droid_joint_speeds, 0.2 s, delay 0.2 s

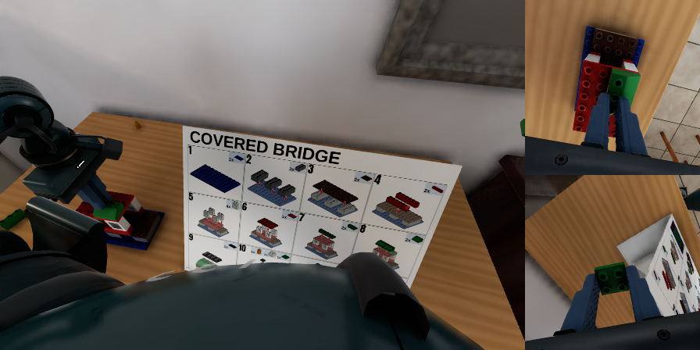R joints 115 45 -90 99 -70 104 -25, 440 -205 332, 1 1 -100, -99 16 -1, 31. L joints 111 116 -112 138 -99 95 -55, 222 415 127, -1 1 -100, -98 -21 1, 8. Torso joints 349. Base. Head 22 50. Camera 100 28 512, 59 24 -77, 37 -93 0

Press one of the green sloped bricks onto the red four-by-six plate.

[0.00, 0.00, 0.00, 0.00, 0.00, 0.00, 0.00, 1.00, 0.00, 0.00, 0.00, 0.00, 0.00, 0.00, 0.00, 0.79, 0.000, 0.000, 0.000, 0.00, 0.00, 0.00]
